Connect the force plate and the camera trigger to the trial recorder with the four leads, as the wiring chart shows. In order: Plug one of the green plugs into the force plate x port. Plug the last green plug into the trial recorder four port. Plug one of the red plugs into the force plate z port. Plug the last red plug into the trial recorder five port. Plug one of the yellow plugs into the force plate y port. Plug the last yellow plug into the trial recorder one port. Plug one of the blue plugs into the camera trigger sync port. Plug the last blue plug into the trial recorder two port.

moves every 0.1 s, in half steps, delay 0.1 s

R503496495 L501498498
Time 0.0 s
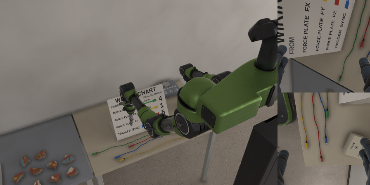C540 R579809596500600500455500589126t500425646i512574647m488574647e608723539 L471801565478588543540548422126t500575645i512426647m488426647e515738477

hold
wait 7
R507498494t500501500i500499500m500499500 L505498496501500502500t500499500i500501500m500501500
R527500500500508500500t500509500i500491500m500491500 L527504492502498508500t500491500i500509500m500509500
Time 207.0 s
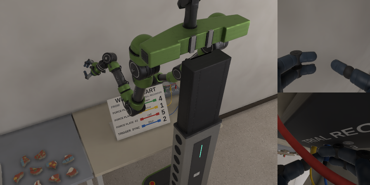C540 R486848645463565433593522470001t500490628i512502627m488516633e566764622 L401758630424535554477563426023t500520629i512481631m488481630e486776553

R502476499t500492501i500513502m500504498
R501468504i500509502m500499499
R503460510t500498501i500507502
R503452518
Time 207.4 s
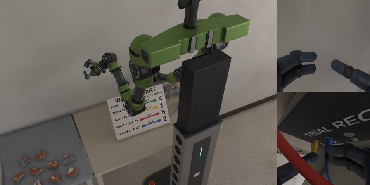C540 R485844645463565433593523470020t500481629i512516630m488520631e569767619 L401758630424535554477563426023t500520629i512481631m488481630e486776553

R506444527
R506444527505500494500i500503501m500499500
R510446528513500488500i500502501
R516444527521502479500i500500501
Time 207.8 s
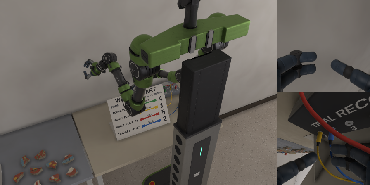C540 R486835650464567435593521470021t500481629i512520631m488518631e571768617 L401758630424535554477563426023t500520629i512481631m488481630e486776553

R524436526528504473500i500499500
R537420527530508475500i500498499
R552408527529510477500
R569398521523508485500
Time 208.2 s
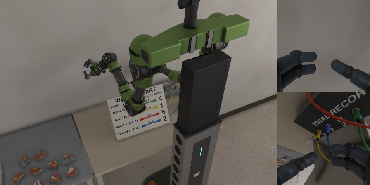C540 R490826654471579446594514470020t500481629i512519631m488518631e574771612 L401758630424535554477563426023t500520629i512481631m488481630e486776553

R581394520516506491500
R590394515510502497500
R594396514506500500500
R593402510503496503500
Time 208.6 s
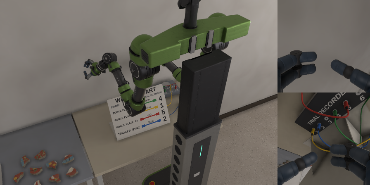C540 R504808658473585455594513468020t500481629i512518630m488518631e583775606 L401758630424535554477563426023t500520629i512481631m488481630e486776553

R588410508501494504500
R573426506501494504500
R557444504
R536464502501496502500
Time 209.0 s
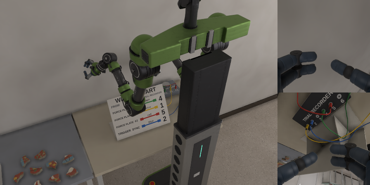C540 R515796659472585456594515470020t500481629i512518630m488518631e586776605 L401758630424535554477563426023t500520629i512481631m488481630e486776553

R519482501
hold
hold
hold
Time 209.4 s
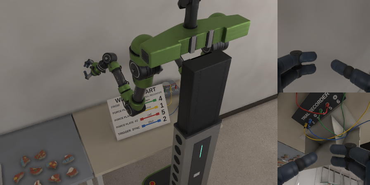C540 R519793660472585455595516471020t500481629i512518630m488518631e587776606 L401758630424535554477563426023t500520629i512481631m488481630e486776553

hold
hold
hold
hold
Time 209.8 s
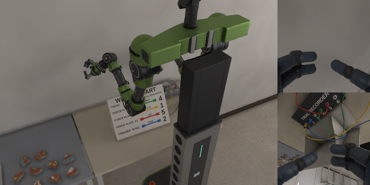C540 R519793660473585455595516472020t500481629i512518630m488518631e587776606 L401758630424535554477563426023t500520629i512481631m488481630e486776553

hold
hold
hold
